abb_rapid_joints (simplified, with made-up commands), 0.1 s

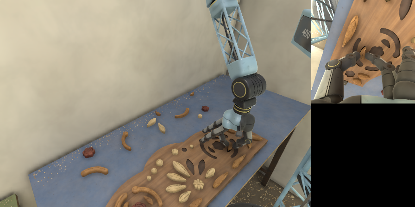R joints 52 81 2 137 1 -39 -43, 230 -189 58, 2 -1 -100, 98 -17 2, 11, tips 0 -20 176, 30 113 166, 0 15 178, -30 117 164. Torso joints 851. Base. Camera 404 424 661, 19 -80 -56, -98 -21 -4
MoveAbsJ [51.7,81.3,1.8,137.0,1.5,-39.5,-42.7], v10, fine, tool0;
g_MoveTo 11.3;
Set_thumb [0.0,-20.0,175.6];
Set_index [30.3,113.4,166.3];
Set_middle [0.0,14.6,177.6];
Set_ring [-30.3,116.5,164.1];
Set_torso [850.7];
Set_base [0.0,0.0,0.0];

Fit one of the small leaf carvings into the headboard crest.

MoveAbsJ [51.7,82.3,1.7,136.1,1.4,-39.5,-42.6], v60, fine, tool0;
g_MoveTo 0.0;
Set_thumb [0.0,-17.9,174.9];
Set_index [30.3,114.1,165.6];
Set_middle [0.0,11.6,176.3];
Set_ring [-30.3,118.7,162.8];
